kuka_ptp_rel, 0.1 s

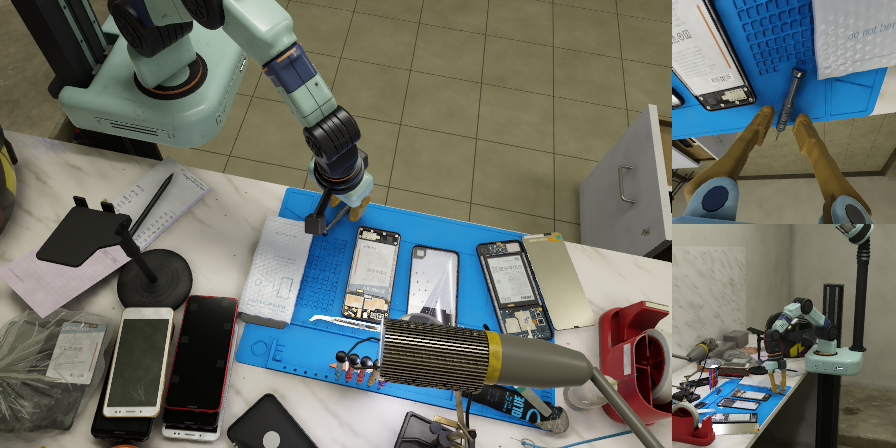R joints 30 43 88 16 51 -102, 381 -129 28, 10 18 -98, -88 47 0, 26. Torso joints 635. Camera 420 -546 719, -6 48 -88, 98 20 4

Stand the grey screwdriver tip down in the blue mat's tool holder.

; hold
